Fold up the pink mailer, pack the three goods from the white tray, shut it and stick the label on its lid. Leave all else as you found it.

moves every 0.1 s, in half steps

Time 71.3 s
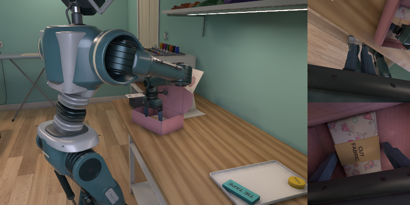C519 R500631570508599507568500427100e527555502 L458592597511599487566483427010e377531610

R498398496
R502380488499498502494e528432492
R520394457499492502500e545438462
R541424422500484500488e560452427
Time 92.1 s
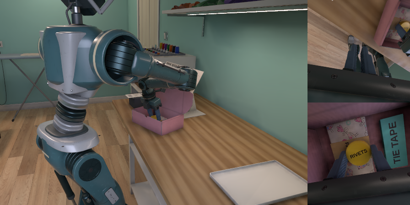C519 R502629567523595521568500426050e531559496 L458592597511599487566483427010e377532610

hold
hold
R500500500500500500516
hold
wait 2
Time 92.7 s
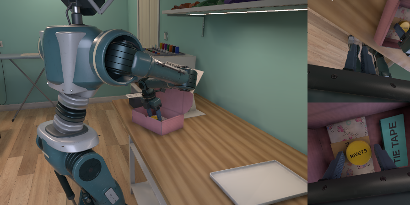C519 R502629567523595521568500426066e531559496 L458592597511599487566483427010e377531610

hold
hold
R498482499
R495450496
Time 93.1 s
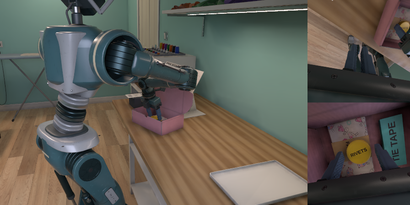C519 R502628567523595521568500426066e531559496 L458592597511599487566483427010e377532610

R499414494500500503497e521452497
R506386489
R527390473501500508487
R553420448500498518500
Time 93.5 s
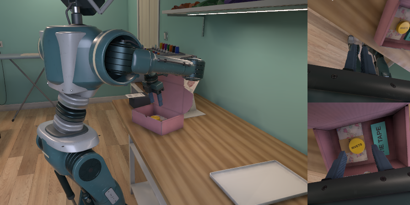C519 R505605563518596522568504427050e537548492 L458592597511598487566483427010e377532610

R578452430501498524482 L517494496500500503503
R584472424502498525500 L543482489504500508500
R584484424501496527481e537488373 L574470483505500512493
R584486424501496527500 L600460476506500518500
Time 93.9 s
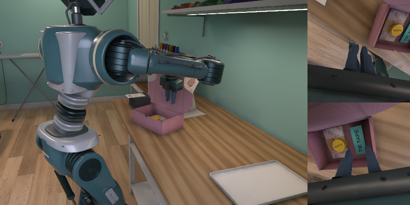C519 R523599546499597523568518429023e548545466 L469587594505599489567489427005e388530611

R584484424501498527482 L615460470508500519491
R584486424501498527500 L621466463506500518500e658470469
R576488430502498525487 L622482456505500512500
R563490443502498520500 L621500447503500505500
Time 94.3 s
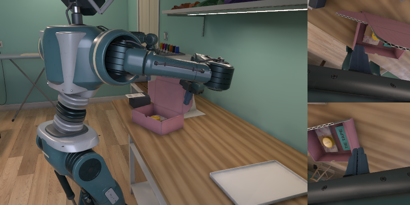C519 R540596531481595525564532430000e549544444 L495581586493600493568500426000e421524605

R542492462501498511500 L606510447
R520496482501498506500 L584512458
L553510474
L523506488
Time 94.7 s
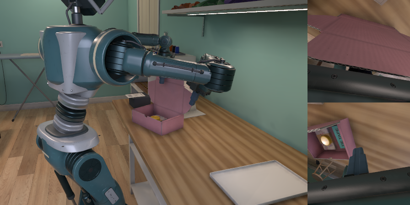C519 R544595527477594525564535431000e549544439 L510583578492599493568500426000e440527595

hold
hold
hold
L497508497
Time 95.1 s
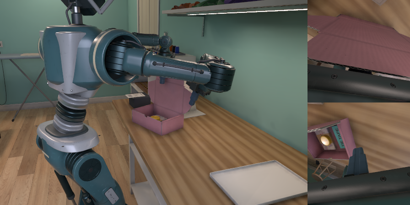C519 R544595527477594525564534431000e549544439 L510583578493600493568500426000e440527595

L491516492
L486520489e492500506
L485518487
L483520486505500497500
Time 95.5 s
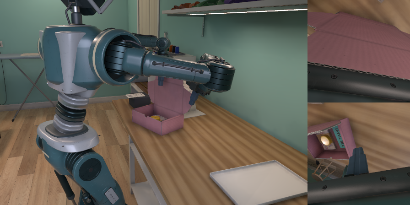C519 R543595527477594525564534431000e549543439 L508585575495600494568499426000e438527596

L483526486510500490500
L480534483513500487500
L475544480516500487500
L477556481516500487500
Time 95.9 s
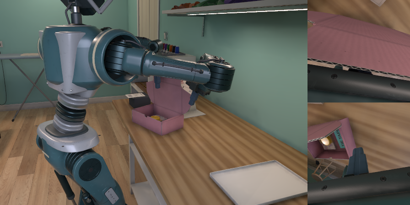C519 R543595527477594525564534431000e549544439 L504588572506600505568499427000e433526600

L480568481513502487500
L486586486512502489500
L494598495509502492500
L505584504507502495500e514534496
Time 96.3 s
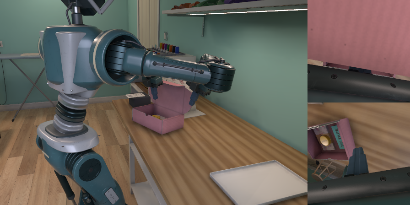C519 R544595527477594525564534431000e549544439 L502605570518597516568500426000e431531601

L509572508
L508544506500500500500
L502514501
L497478497496500505500
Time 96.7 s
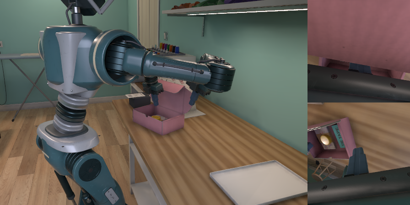C519 R543595527477594525564534431000e549544439 L503611571518597516567500426000e432535600

L493446496494500508500
L489414494491500511500
L481400498487500513500
L462426531482500506500e446468525
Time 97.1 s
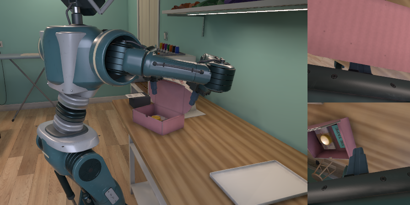C519 R544595527477594525564534431000e549544439 L500593570512599509567499426000e430528602

L443466569477500499500e403494542
L434492593475502495500e378514544
R502500504 L433502597475502492500e380522533
R518500512502500501500 L434502596476502491500e387522521
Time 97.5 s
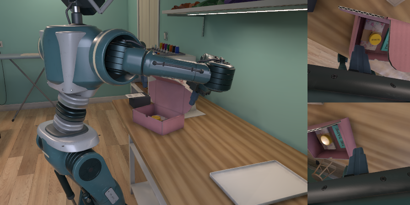C519 R544595527477594525564534431000e549543439 L487591587515599493566484427000e407529610

R534498525506500502500 L440504595476502491500e403524511
R542494543510500503500 L471508598477502487500e438524503
R544492554512500502500 L505512595478502482500
R536492550510502500500 L532512571484502482500
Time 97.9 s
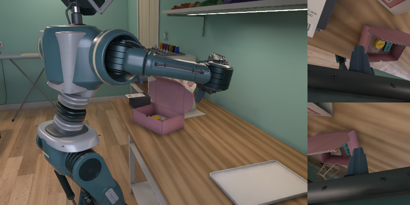C519 R553594537475592532563540434000e549545445 L482593610527593474562463431000e393534611

R525494539507500501500 L542510543491502485500
R513496521506500499500 L529504519
L512500505500500497500
R500500500
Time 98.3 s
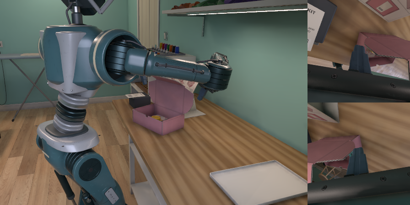C519 R555593541475590534563542435000e549545450 L487593614532590471559457432000e397537611

hold
R499500502 L503502500
R495500512 L516500493
R491500521500502500500 L528500484
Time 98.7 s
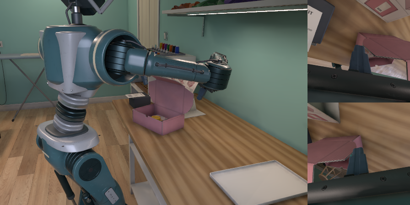C519 R554593543475591535563542435000e549545450 L489593613532590471559458432000e398537611

R483500517 L523500478
R474500507499500502500 L507500472
R468500497497500503500 L495498468499500502500
R465500492493500505500e501492498 L490498468496500507500
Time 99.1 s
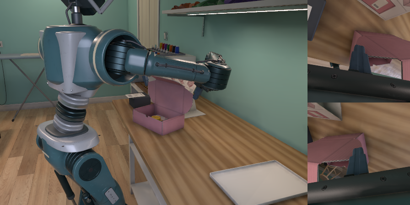C519 R550593543475591533562542433000e549546452 L490593607531591472560458432000e399537611

R456498487485500509500 L483498458492502516500
R446498484477498512500 L479498447490502525500e517486498
R439500489473498511500 L483500439493502528500e528482497
R441504496470498509500 L490506443496502530500
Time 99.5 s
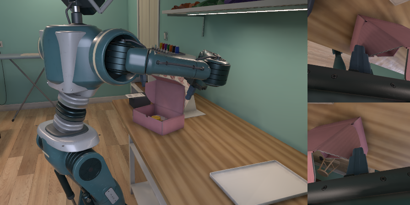C519 R539593540468593517560533427000e550543455 L486593597514594467566467433000e402535610

R451512506469496506500 L502514450496504530500
R459520518469496506500 L514520457496504530500
R470528527471496507500 L524528468494504529500
R479532529475496508500 L528532476494504526500
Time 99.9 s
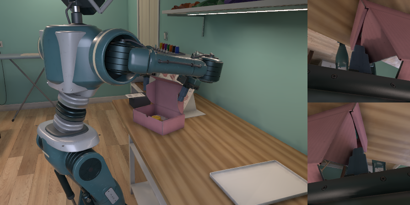C519 R531597544464593495561520423000e548544470 L489597589492593464570479432000e416535607

R485530519 L517530483497502516500
R488524505 L503526487502500504500
R488520495509500489500 L493524489510500490500
R485524490517500480500 L489528485517500483500
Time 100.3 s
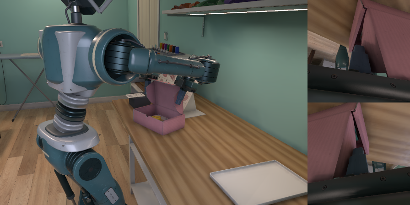C519 R529601545465594494561518423000e546546473 L489601587491594466570482431000e420537606

R486528489519500477500 L487532484521500478500e456494516
R486530489520500475500 L489534485521502478500e461492512
R488532490522498474500 L487534487523502478500
R488534490522498474500 L487536487523500478500
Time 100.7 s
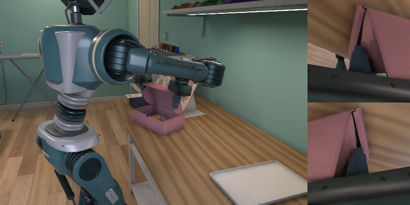C519 R526605542486598513566519427000e548546463 L486606584512598485566481428000e410535609

R489536491523500475500 L490538487523500478500
R491538492523500475500e501508470 L492538488525502476500
R495536491520500475500 L492536491522502477500
R499532492519500477500 L492532494519502480500
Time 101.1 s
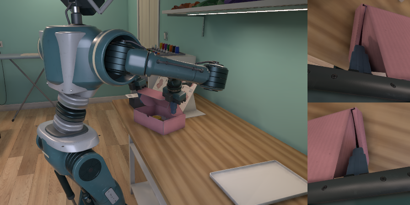C519 R524611540505595530569518430000e549548455 L484612582531595502562481424000e402537610

R501526493514500483500 L493524499516500484500
R502520494509500489500 L495518503510500490500
R504512495504500495500 L497510503504500495500
R503506497 L500504500501500498500
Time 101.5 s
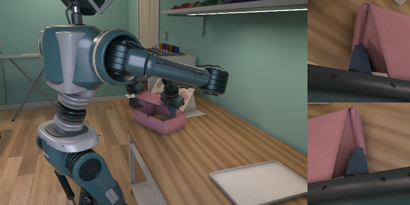C519 R524614539512592537571518432000e548550452 L483615583538592508561482423000e399540611

hold
hold
L503480515491500505500
L509456530480502509500
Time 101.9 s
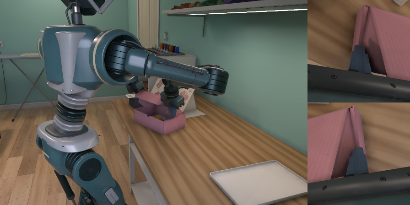C519 R524614539512592536571518432000e548550452 L484612585536593504561480424000e399539611

L518432541469502513500
L530422535462502515500
L558438496464502512500e552480496
L583466449471504504500e583498488
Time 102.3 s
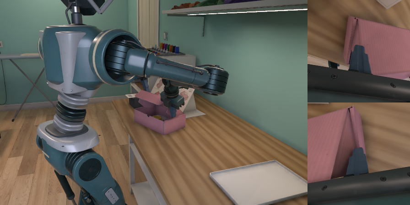C519 R524614539512592536571518432000e548550452 L493598587528594480562466429000e402533611

L592492426479502501500e593510481
R500500497 L584510427483500499500e587520476
R493480486502500501500 L554534446488500498500
R484456472505498507500 L524552471494500498500
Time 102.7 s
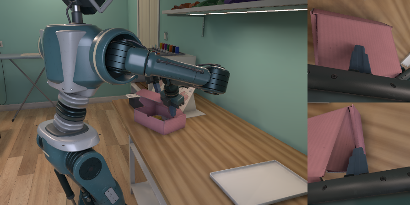C519 R523611537511592537571519432000e548549451 L508602574528591469561458433000e420537606

R476430454507496511500 L505540488
R467416449507494511500
R446424471507494514500 L497510497
R424442505507494516500 L497510497
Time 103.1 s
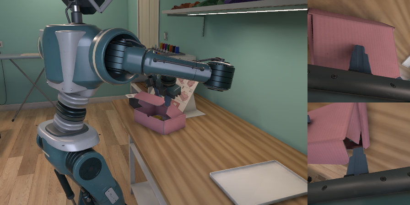C519 R514596529501590543571529436000e549543440 L508605573529591469561458433000e421539606

R412468541506496515500e508502569 L496512499
R408494567505496512500e504514605 L494512498
R411508577504496511500 L494512498
R417514572505498509500 L496510499
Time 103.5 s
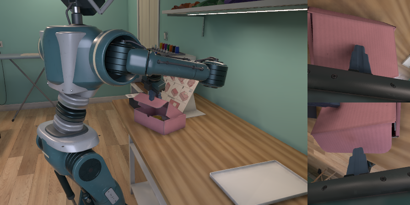C519 R494594543492589545570538439000e549546459 L508606572529590469561457433000e420540606

R445528548505498507500 L496510499
R472538524
R491528508500500503500 L497508500
hold
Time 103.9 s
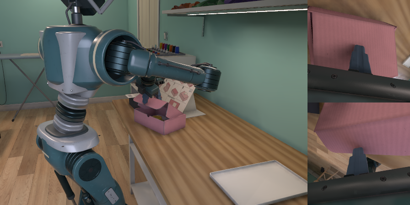C519 R488600548489588546569540440000e546552468 L507606572529590469561457433000e420541606

hold
hold
hold
R500516500 L496510499
R500530503 L496512499
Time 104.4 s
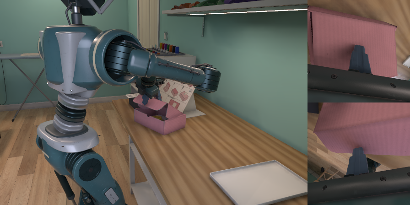C519 R488602548489588547569541440000e546553468 L507607572529590469561457433000e420541606

R506536508 L496512499
R514532514 L497510500
R519528518 L497508500
R520524519 L497508500
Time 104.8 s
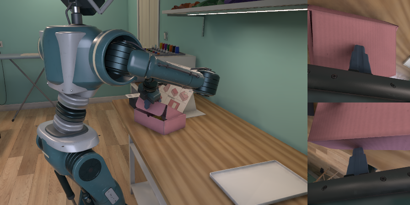C519 R491608551489588546569541440000e545556468 L507608572529591469561458433000e420541606

R520520519e499498504 L497508500
R520516519 L496510499
R514516514 L494512498
R508520506 L491518495
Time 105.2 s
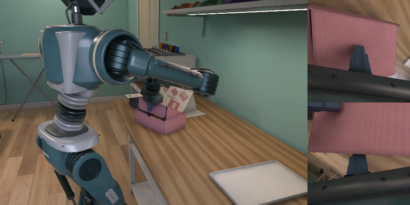C519 R494612554488588546569541440000e545556468 L507609572529590469561457433000e420541606

R500516500501500498500 L491520495
R495510496 L491522495
R490506490 L493522496
R489506488 L493520496e500500500
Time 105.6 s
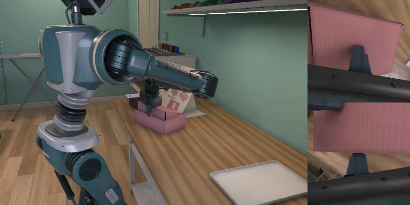C519 R492615552488588547569541441000e544558468 L506612571529590469561457433000e419543606

R494502492
hold
hold
hold
R501482483500500497500 L496510499
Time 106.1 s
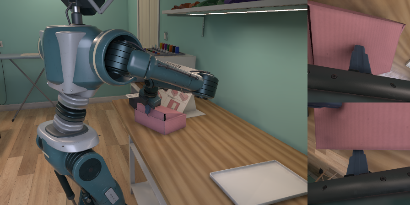C519 R492615551489588547569541440000e544559467 L506612571529590469561457433000e420542606

R504462464499502494500 L496514499
R512444448496502492500 L494520498
R530440442491502492500 L494524498
R564452454480502499500e518444456 L496526499
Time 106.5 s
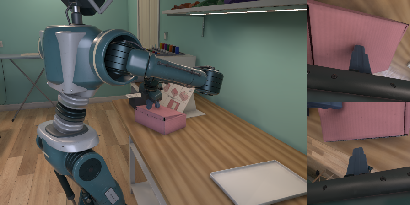C519 R495604542494589544570535438000e547552461 L505615570529590469561457433000e420544605

R593470473471502507500e514442465 L497524500
R604478487467502512500 L497520500
R599484490467502512500 L497516500
R580488494474502510500 L497516500
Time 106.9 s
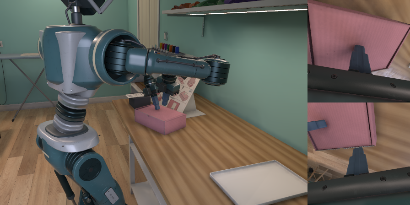C519 R515599537489597524568525431000e550543455 L505617570529590469561457433000e420545605

R561490496482502506500
R533496498490502502500
L497514500
hold
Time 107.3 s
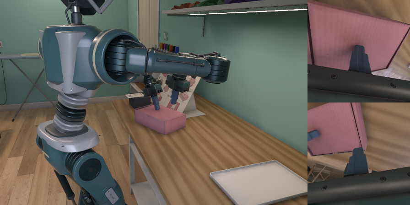C519 R523597536486598516566521428000e550541456 L505618570529590469561457433000e420545605

hold
hold
hold
R503502503
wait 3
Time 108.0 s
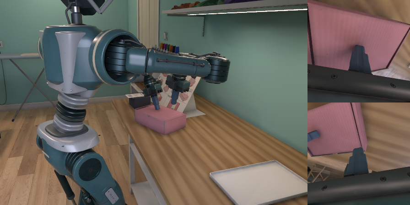C519 R523598537486598516566521428000e550541456 L505618570529590469561457433000e420545605

L499484502508508496500
L497454503516516490500
L495430509524524481500
L490428515532532474510
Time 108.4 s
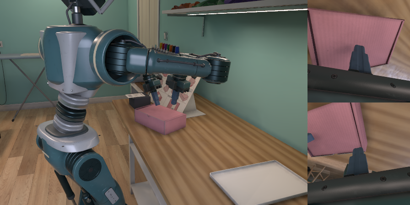C519 R523598537486598516566521428000e550541456 L505609571533591475550461423000e417540607

R500500500 L486442520536538472508e459456515
L484460523536540472510e459466513
L481472526536540472500
L478480526536538472503
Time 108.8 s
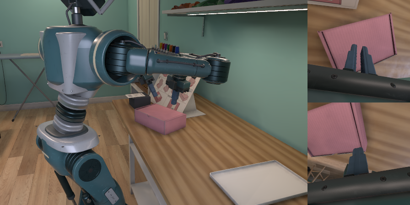C519 R523598537486598516566521428000e550542456 L501600576547588488518477404010e408533610

L478486526537538471500
L478490526537538471504
L478492526536538472500
L477492528536538472504
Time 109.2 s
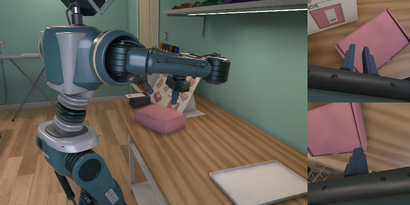C519 R523598537486598516566521428000e550542456 L497597582562578495488503401017e395534611

L477494528536538472500
L477494528536540472504e437498498
L477494528536540472500e443496494
L477494528537538471503e444496493
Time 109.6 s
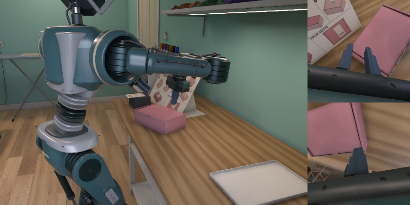C519 R523598537486598516566521428000e550541456 L492595588576565494464534413025e382534610

L476494527537538471500e454492493
L477494528536538472504e461490494
L477494528536538472500
L477494528534540471504
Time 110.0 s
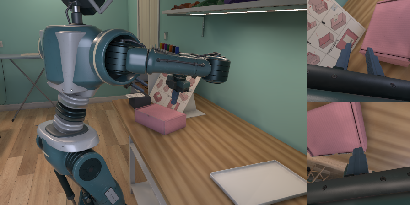C519 R523598537486598516566521428000e550541456 L487594594586550487454564438032e374532609

L477494528536540472500
L479492529536538472504e490500497
L478494526534538471500e480520496
Re500498500 L478496523532536474500e483530496
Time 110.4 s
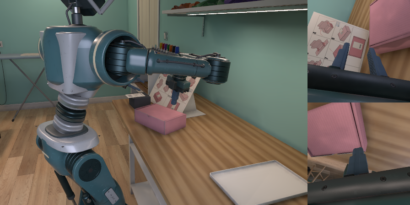C519 R523598537486598516566521428000e550542456 L482592600589536473457586472040e371531608

L484498516520522485500
hold
L503498500501500498500
hold
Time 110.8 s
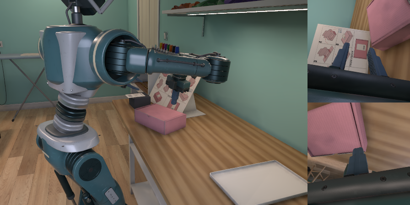C519 R523598537486598516566521428000e550541456 L480592602589533467461591484040e369533608

L500500500
hold
B500503500
B500508500
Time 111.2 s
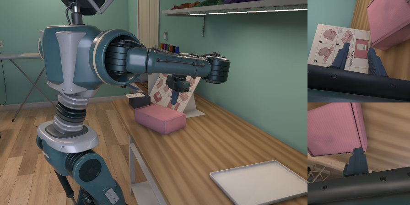C519 R523598537486598516566521428000e550541456 L480592602589533467461591484040e369534608

B500513500
B500518500
B500523500
B500527500
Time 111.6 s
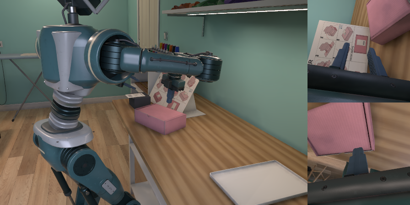C519 R517598543486598516566521428000e545541461 L474592608589533467461591484040e364534613

B500531500
B500534500
B500535500
B500536500
